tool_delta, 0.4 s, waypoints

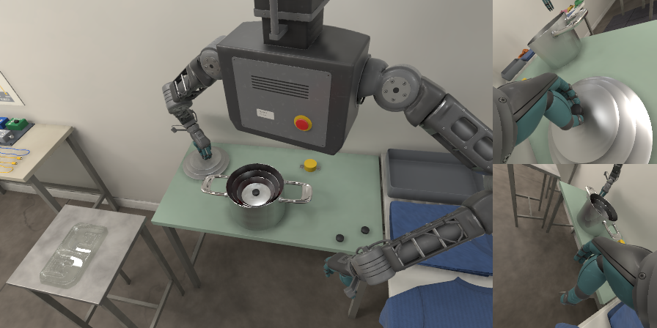R 174 957 418, 10 99 -14, -55 17 82, 79, tips 15 0 124, 21 93 125, 4 94 126, -12 94 122. L -339 1115 1183, 1 100 -1, -69 1 73, 23, tips 15 -28 124, 24 -66 125, 5 -67 124, -10 -43 56. Base. Camera 1171, -8 71 70, 99 11 0

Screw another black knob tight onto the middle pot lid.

R500499500500500500499t500500500i500500500m500500500r500500500 L499499500501501541504t500504500i500497500m500497500r500500500 B500500500
